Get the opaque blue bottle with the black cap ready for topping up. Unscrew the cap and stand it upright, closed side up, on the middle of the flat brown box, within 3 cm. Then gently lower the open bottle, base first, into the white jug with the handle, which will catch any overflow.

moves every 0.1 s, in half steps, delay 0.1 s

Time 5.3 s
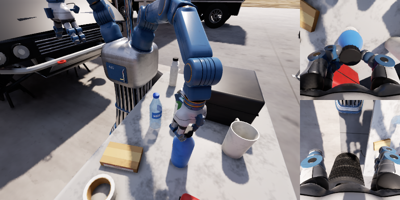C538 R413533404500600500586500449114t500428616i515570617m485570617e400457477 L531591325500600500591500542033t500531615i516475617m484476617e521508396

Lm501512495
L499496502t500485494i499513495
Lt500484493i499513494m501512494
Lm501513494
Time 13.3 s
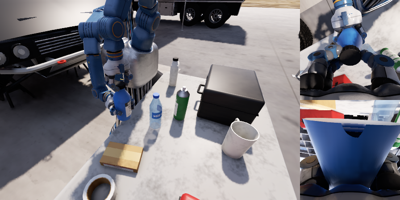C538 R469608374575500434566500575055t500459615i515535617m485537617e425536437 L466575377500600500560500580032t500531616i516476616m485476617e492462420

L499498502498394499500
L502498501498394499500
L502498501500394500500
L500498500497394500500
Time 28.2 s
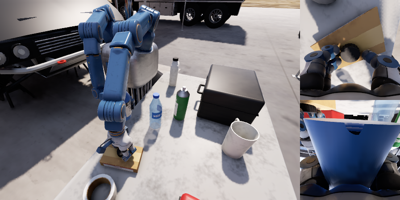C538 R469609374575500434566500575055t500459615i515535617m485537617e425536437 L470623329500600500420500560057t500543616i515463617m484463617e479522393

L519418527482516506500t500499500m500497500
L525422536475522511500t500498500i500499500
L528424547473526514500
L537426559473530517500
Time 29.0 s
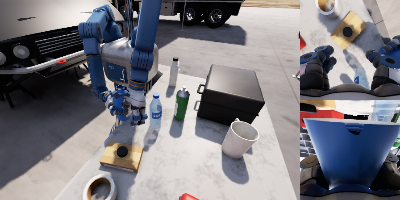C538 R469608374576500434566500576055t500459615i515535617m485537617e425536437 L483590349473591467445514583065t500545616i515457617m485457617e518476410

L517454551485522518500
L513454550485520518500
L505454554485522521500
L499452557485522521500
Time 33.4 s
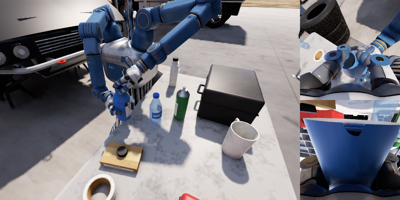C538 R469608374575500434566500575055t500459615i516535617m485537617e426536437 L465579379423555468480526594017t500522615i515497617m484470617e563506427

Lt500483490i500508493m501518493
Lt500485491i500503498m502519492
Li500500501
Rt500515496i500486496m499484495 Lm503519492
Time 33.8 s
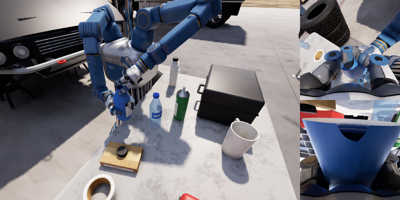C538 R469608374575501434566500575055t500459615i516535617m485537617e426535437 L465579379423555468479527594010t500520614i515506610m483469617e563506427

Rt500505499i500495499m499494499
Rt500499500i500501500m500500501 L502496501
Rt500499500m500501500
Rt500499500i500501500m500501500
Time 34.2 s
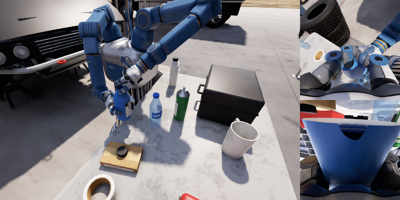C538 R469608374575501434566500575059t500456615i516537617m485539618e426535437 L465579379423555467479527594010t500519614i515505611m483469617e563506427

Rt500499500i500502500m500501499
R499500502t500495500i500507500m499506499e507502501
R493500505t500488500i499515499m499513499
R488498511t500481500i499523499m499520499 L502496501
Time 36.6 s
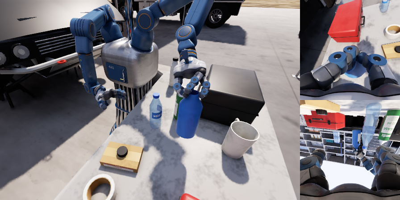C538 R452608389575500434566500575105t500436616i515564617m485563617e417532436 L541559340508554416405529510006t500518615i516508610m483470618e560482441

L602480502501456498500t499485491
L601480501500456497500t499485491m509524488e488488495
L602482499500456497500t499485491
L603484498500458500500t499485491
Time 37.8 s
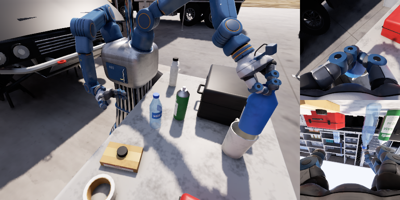C538 R452608389575500434566500575105t500436616i515564617m485563617e417532436 L591554336549554432413530461007t500518615i516509609m484470618e559483438

L499496502t498485491m508525487
Lt498485491
L499498502t498485491
L497506500t498485491
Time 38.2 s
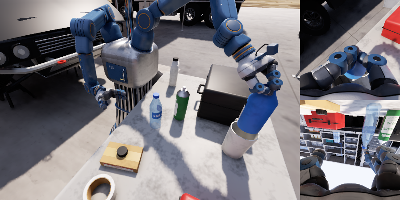C538 R452608389575500434566500575105t500436616i515564617m485563617e417532436 L591554336549554432413530461007t500518615i516509609m484470618e559483438

L496514499t498485491
L498522499t498485492m509525487
L500526500t498485492
L500530503t498485491
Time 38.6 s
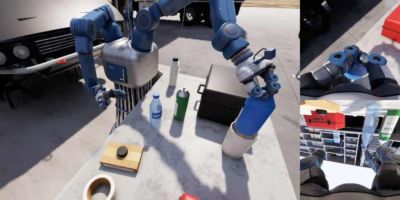C538 R452608389575500434566500575105t500436616i515564617m485563617e417532436 L591559335549554432413530461007t500518615i516509609m484470618e561487436

L500532503t498484491
L497540503t498484491
L499548502t498485491
L499554502t498485491e519550493
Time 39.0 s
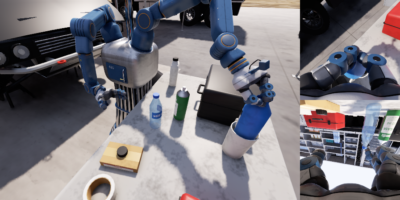C538 R452608389575500434566500575105t500436616i515564617m485563617e417532436 L591568335549554432413530461007t500518616i516509609m484470618e564494435

L500558503t498485491
L500558503t498485491
L499558502t498485491
L499554502t498485491
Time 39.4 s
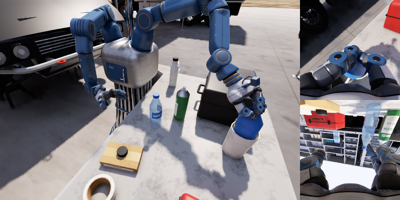C538 R452608389575500434566500575105t500436616i515564617m485563617e417532436 L591582335549554432413530461007t500518616i516509609m484470618e567506433

L497548503t498485491
L497536503t498485491
L499524502t498485491
L499516502t498485491
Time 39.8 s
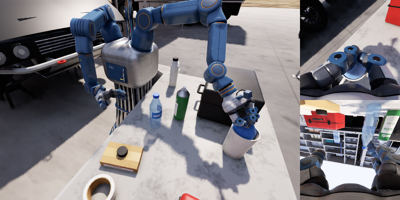C538 R452608389575500434566500575105t500436616i515564617m485563617e417532436 L591592335549554432413529461007t500518616i516509609m484470618e568514432

L500512503t498485491
Lt498485491m508525486
Lt498485491
Lt498486491
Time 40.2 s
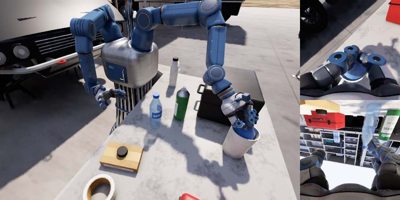C538 R452608389575500434566500575105t500436616i515564617m485563617e417532436 L591593335549553431413530460006t500518615i516509609m485469618e568515432

Lt498486492
L499508502t499489494m503521491
Lt500496499i499500500m502508498
L499506504t500501500i500499500m500501500
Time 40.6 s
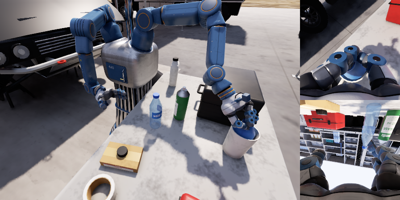C538 R452608389575500434566500575105t500436616i515564617m485563617e417532436 L591593335550553431413530460006t500518615i516509609m485469618e568515432

Lt500502500i500499501m500499500
Lt500502500i500498502
Lt500502499i500497502m500499499
Lt500506500i500494504m500496499
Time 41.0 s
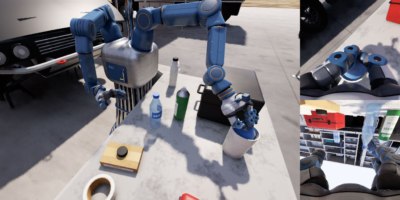C538 R452608389575500434566500575105t500436616i515564617m485563617e417532436 L591594335549554432413530461011t500521616i517508610m485466619e568515432

Lt500513500i499482506m500491498
Lt500518500i499462507m500484498
Lt500519500i499454507m500479497
L500498500t500518500i499460504m500482499
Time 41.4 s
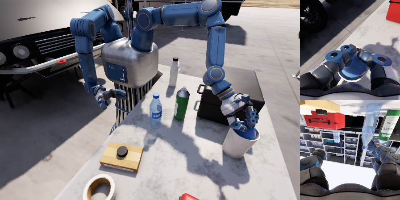C538 R452608389575500434566500575105t500436616i515564617m485563617e417532436 L591594335549554432413530461035t500533616i516493615m485457617e568515432

Lt500512500i499470501m500491500
L500496500t500507500i499481499m500499501
L497488503m500504501
L495478509m500505500e502480510
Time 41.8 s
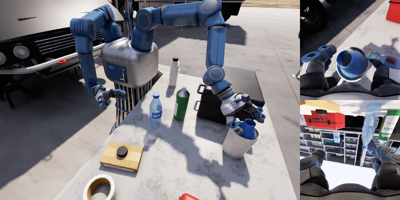C538 R452608389575500434566500575105t500436616i515564617m485563617e417532436 L591593336549554432413530461073t500547616i515457618m485445617e568514432

L490458518m500505500e503462518
L482440524m500505500e499442523
L476426532m500505500e494426526
L471422538m500505500e487418531
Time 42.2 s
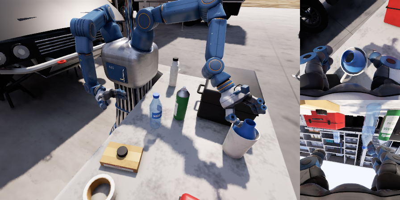C538 R452608389575500434566500575105t500436616i515564617m485563617e417532436 L588583340549554432413530461072t500547616i515455617m485450617e568502437

L472430539e483422530
L476440535e481434526
L484456523e485452518
L490474515e488470511
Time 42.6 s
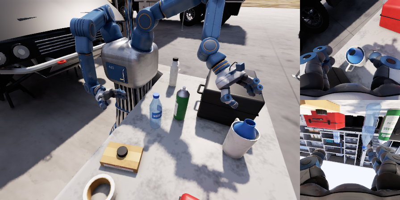C538 R452608389575500434566500575105t500436616i515564617m485563617e417532436 L582568348549554432413530461070t500547616i515454617m485454617e564487443

L495488506e493486505
L499496502e499496502
hold
hold
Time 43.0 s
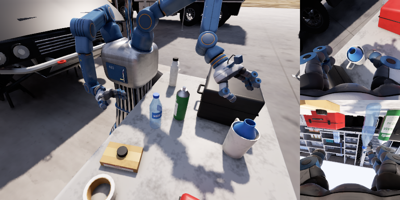C538 R452608389575500434566500575105t500436616i515564617m485563617e417532436 L581566349549554432413530461070t500547616i515454617m485454617e564485443

hold
hold
hold
hold
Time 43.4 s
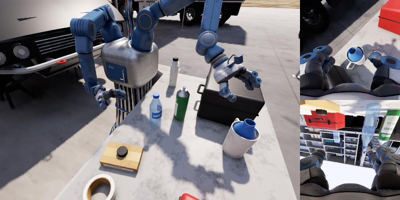C538 R452608389575500434566500575105t500436616i515564617m485563617e417532436 L581566349549554432413530461070t500547616i515454617m485454617e564485443

hold
hold
hold
hold
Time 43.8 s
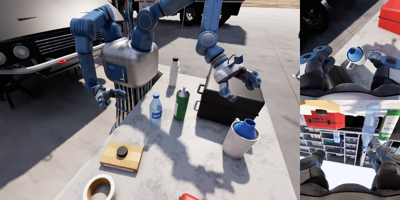C538 R452608389575500434566500575105t500436616i515564617m485563617e417532436 L581566349549554432413530461070t500547616i515454617m485454617e564485443

done
